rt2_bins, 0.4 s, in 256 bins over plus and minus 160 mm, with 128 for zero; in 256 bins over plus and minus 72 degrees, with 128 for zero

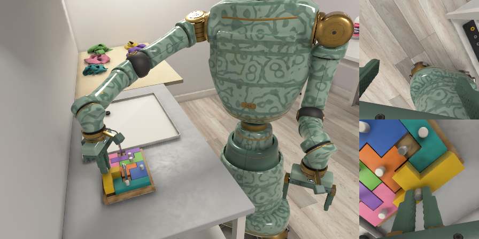R 642 -335 843, -1 0 -100, 95 30 0, 11. L 401 254 710, 0 0 -100, 0 -100 0, 110. Base. Camera 1073 196 1373, -75 -42 -51, -45 89 -7

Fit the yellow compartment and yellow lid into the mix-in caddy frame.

0 128 128 121 128 128 128 254 128 128 128 128 128 128 0 128 128 128
